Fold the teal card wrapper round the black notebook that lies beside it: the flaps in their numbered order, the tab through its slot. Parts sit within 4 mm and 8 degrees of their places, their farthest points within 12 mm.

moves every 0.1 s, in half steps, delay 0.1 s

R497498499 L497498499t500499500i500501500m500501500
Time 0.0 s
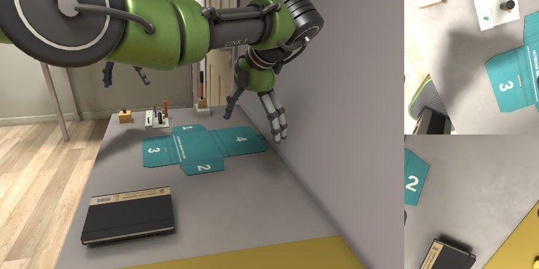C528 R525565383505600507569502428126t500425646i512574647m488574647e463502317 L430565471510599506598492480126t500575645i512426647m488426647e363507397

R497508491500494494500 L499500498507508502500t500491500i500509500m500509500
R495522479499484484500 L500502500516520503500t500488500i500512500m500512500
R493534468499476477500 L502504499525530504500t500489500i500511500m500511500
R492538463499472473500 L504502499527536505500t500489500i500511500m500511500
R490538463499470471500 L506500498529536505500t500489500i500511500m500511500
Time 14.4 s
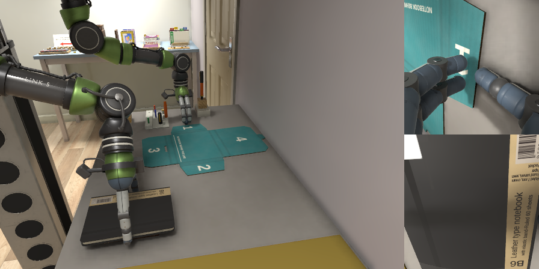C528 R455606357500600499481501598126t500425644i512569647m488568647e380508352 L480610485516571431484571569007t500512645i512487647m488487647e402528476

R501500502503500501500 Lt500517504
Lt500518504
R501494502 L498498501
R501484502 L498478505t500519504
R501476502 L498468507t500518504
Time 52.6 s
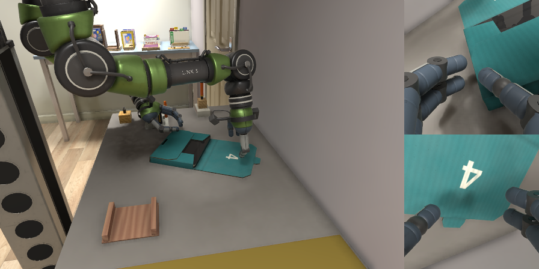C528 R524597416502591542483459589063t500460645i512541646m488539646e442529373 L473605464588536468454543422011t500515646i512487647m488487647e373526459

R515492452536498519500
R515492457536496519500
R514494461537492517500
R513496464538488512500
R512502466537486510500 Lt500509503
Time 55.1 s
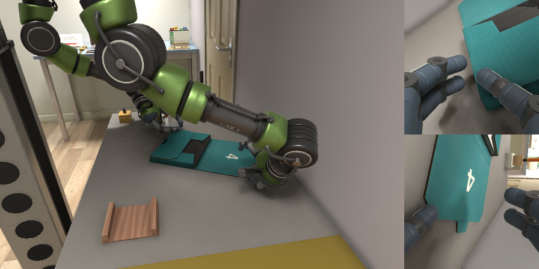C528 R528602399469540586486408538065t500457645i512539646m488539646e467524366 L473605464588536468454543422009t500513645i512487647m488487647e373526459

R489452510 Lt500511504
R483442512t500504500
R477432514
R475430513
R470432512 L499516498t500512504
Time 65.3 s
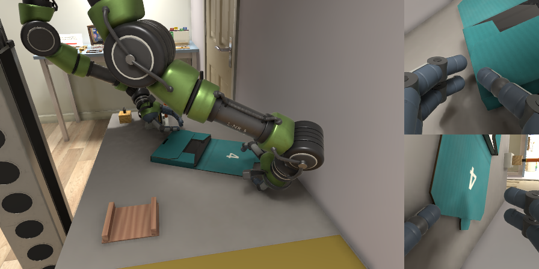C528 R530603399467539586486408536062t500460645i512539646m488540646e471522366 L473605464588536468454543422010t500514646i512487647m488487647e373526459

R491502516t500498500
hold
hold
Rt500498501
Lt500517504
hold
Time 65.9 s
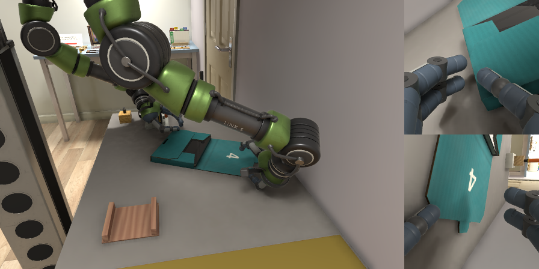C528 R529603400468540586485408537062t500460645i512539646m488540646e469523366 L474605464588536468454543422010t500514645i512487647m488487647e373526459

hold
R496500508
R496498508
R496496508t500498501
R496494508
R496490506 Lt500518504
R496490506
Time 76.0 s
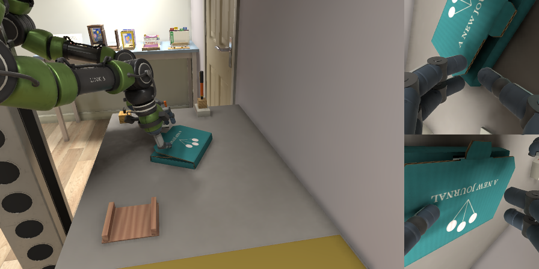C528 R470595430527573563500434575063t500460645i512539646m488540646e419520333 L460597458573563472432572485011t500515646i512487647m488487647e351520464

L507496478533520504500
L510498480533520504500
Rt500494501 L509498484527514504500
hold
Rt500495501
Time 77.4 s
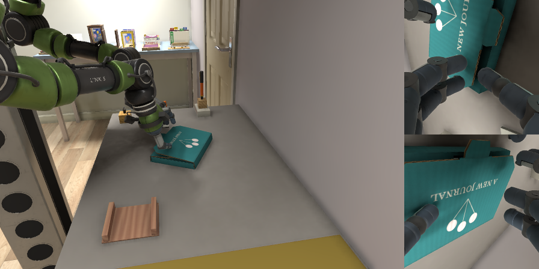C528 R470595430527573563500434576064t500458646i512539646m488540646e419520333 L461596454567571479430570512011t500515646i512487647m488487647e354521477

Rt500498499
hold
Li500499500
L505502496504504505500t500502500i500497500m500498500
L514508491510508511500
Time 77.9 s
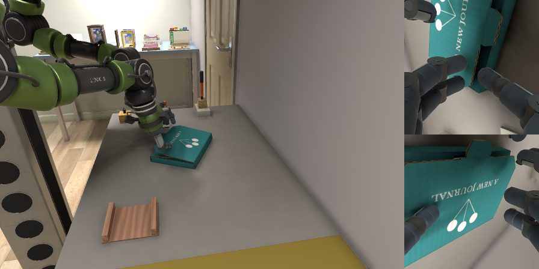C528 R470595430527573563500435576063t500459645i512539646m488540646e419520333 L461596454567571479430570512011t500515646i512487647m488487647e354521477

L521514487515510518500m500498500
Rt500497501 L520518485518512521500
L519518487517510526500
L516520492515506533500
R501494497 L515520495513502538500
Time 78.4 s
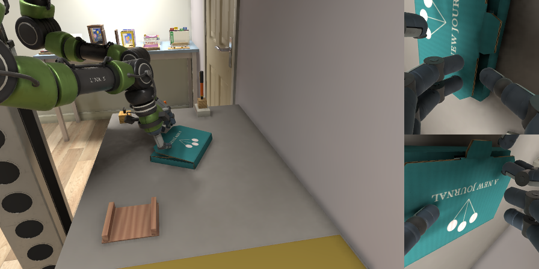C528 R470595430527573563500435576063t500459645i512539646m488540646e419520333 L464599451557580482423560523015t500517646i512484647m488485647e364525477

R504482492 L513520495512500540500
R517480494494494502500 L509516497509500533500
R534488499487482506500t500499500 L504508499507500521500
R556496510480472511500t500502499 Lm500499500
R577502520477466514500 L498502501
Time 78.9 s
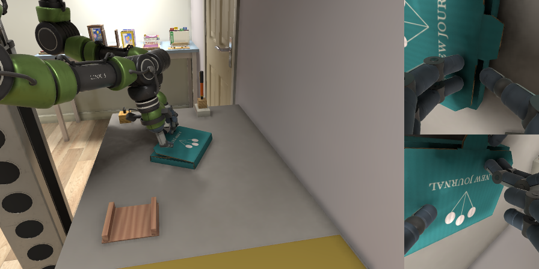C528 R473593429524575562498437577066t500457646i512539646m488540646e416520336 L466603450535593489411537528015t500517646i512484647m488485647e380528474

R589504527477464514500t500502500
R593506530477464514500
R586510528477464512500 Li500501499
R575516529475464508500
R560526526474464505500
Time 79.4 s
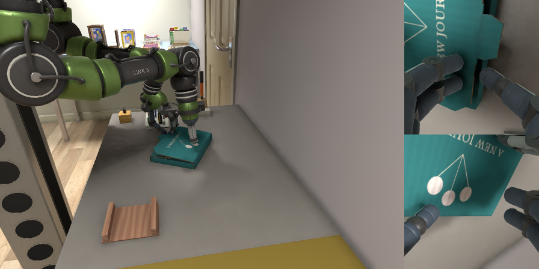C528 R490594434501585552483449584063t500459646i512539646m488540646e426528359 L466603451534593490411536528016t500517646i512483647m488484646e381528473

R544536525473464503500
R524546521475466502500
R505556521482468502500
R491550518488476502500 L498500501497500491500
R486532513 L498496501492500475500i500500501m500499501
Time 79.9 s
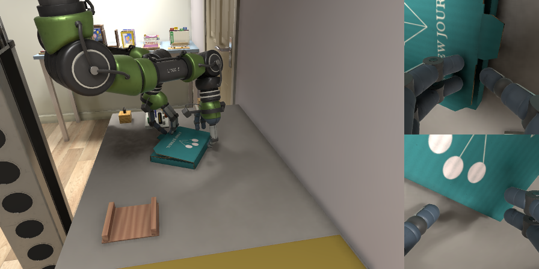C528 R499603438486593534462463585063t500459646i512539646m488540646e440529374 L466603451534593490411536528015t500517646i512484646m488484646e381528473

R484514508 L499494498490500472500
R484502503 L501494497493500479500
R485502501 L505496496496500489500
R491504499i500500501 L509498497498500494500m500501500
L511500496498500494500
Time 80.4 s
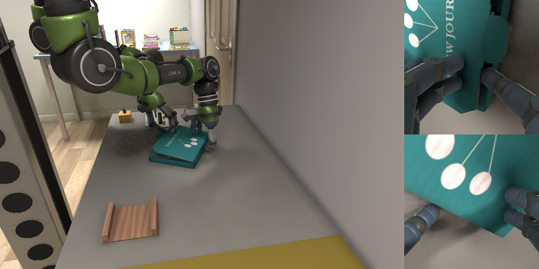C528 R496607440483594531457465583063t500459646i512540646m488540646e442529375 L467602450546587485417549526017t500518646i512484647m488483647e374527475

R495504498 L513498495
R495504498499500498500 L511498496499500496500
Lt500497499
Lt500496499
Ri500500502
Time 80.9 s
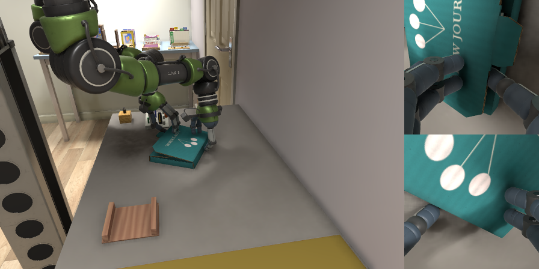C528 R496606440483593532457464583063t500459646i512540646m488540646e441529375 L469602450549586484418551526018t500520646i512484647m488484647e375527475

Lt500495498
hold
L492498501t500494498
R494504500497498499500 L475498507
R492500503494498496500 L463486508
R491496505489498493500 L461466509500498500500t500496499
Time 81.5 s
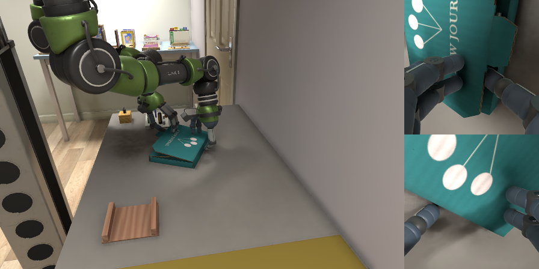C528 R496606440483593531457464583065t500459646i512542647m488540646e441529375 L467602450549586484418552526015t500516645i512484647m488484647e373527475

R491494505489500491500i500496500 L462458500500498494500
R491494503489500493500 L466462488496498482500t500501500
Ri500497500 L467474471493498475500t500503501
R496496499495500498500 L466484455492500469500
L471490457492500475500t500502501
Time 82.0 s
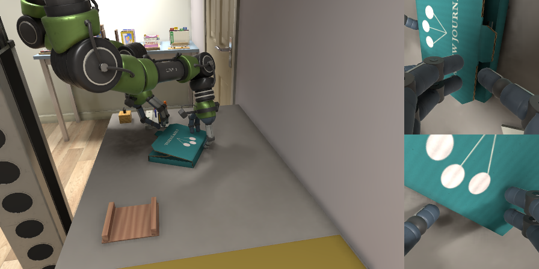C528 R495605441486596526455471584064t500459646i512540647m488540646e442529376 L460595448557580483423560523014t500515645i512484647m488484647e362524480

Ri500498500 L482494472
hold
hold
L499500498
hold
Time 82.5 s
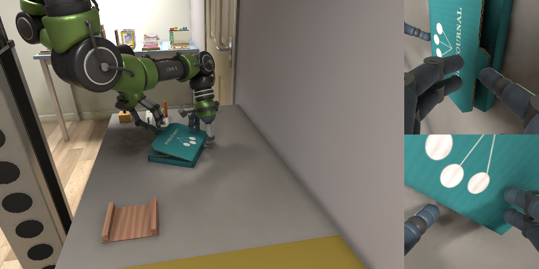C528 R495605441486596525455472585063t500459646i512540647m488540646e442528376 L457594444564574481429567521015t500516645i512484647m488484647e358521487

Ri500498500 L497504497
L494510496500496500500
R496502499 L494512496
R496502499499498498500 L497510497
R492502501 L499508498
R490502501499496498500i500499500 L503504497
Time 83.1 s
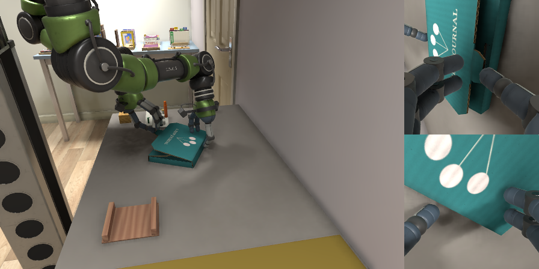C528 R495605442486596525455472585063t500459646i512539647m488540646e442528377 L456596443564574482428567520015t500516645i512484647m488484647e358521487

R488502502
hold
Ri500501500 L502500499
hold
hold
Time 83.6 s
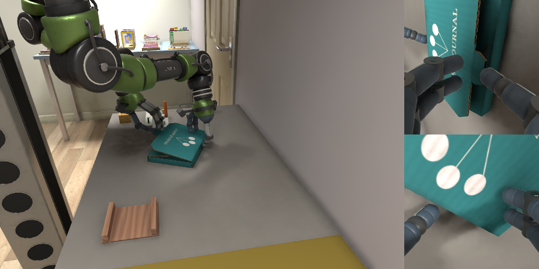C528 R494605442487596524453472584062t500459646i512537646m488540646e441528376 L457597443564574482428567520016t500517646i512484647m488484647e359522487

Ri500502501
R496502499i500503501 L499502498
R492502501500498500500 L499506498499498498500
L501510497499498496500
R492502501i500504501 L501512497499498492500
L503516497497500486500
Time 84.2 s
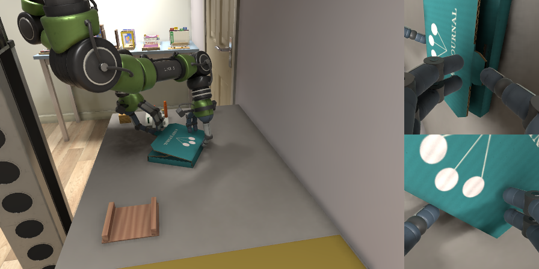C528 R493605442486596524452472583063t500459646i512538646m488540646e441529376 L457598443565574482429568519016t500517646i512484647m488484647e359522487

L506520498497500484500
R495502498i500503501 L508520497495500480500
R493502498 L509516495495500479500
Ri500501500m500499500 L511512494494500483500
R493502498498502501500t500505500i500497500m500497500 L513508495
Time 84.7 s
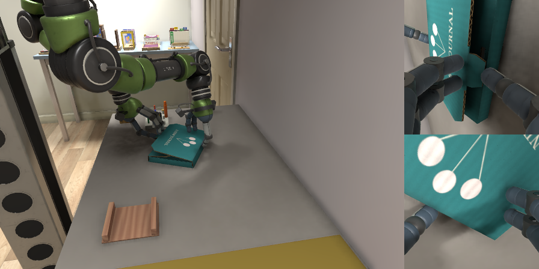C528 R493604443487596524452472583066t500457646i512541647m488540646e441529376 L457601443574565480437576517017t500518646i512484647m488484647e357520489

R495504498t500509499i500494499m500494500 L517504494502500506500
R495504498496502499500 L521502493506500523500t500497499
R495506498495500498500 L521500493510500537500
R496504499494500496500t500506500i500495500m500499500 L516500492512500540500t500496499
Rt500504500i500496500m500502500 L511500494508500529500i500500499m500500499
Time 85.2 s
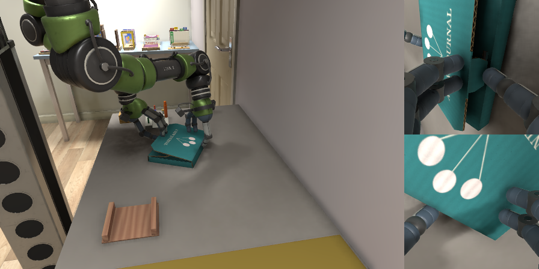C528 R493605443487597523452474584062t500458645i512541646m488534646e441528377 L460603442565574483429568519019t500520646i512484647m488484647e362523486

R496504499t500503500i500497500m500503500 Lt500494498
R495504498497502499500t500502500m500503500
Rt500501500i500498501 L501500497501500502500t500494498
Rm500502500 Lt500496499
L501498497t500495498i500503499m500503499
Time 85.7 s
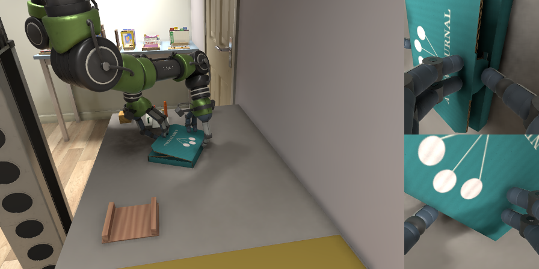C528 R493605443488597521451476584064t500458646i512541646m488537646e442528377 L461603442558580485423560521017t500518645i512484646m488484646e367525482

Rt500503500i500497500m500501500 Li500504499m500504499
Rt500504500i500496500m500499500
R495502498501502502500t500505499m500498500 L506498498499500496500
R495502498503502501500 L509498497498502494500
R495502498503502501500t500504500m500499500 Li500501500m500501500
